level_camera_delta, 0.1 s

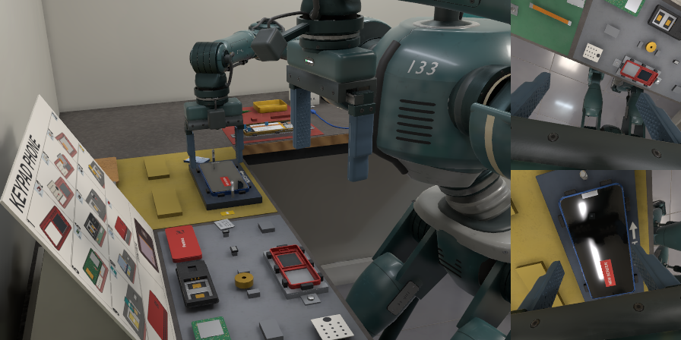R -93 417 1131, 1 100 -1, 97 -1 25, 86. L 75 227 626, 0 100 0, -42 0 91, 110. Base. Camera 475, -1 37 93, 100 3 0

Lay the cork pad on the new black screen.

R456486514500500500500 L500500500
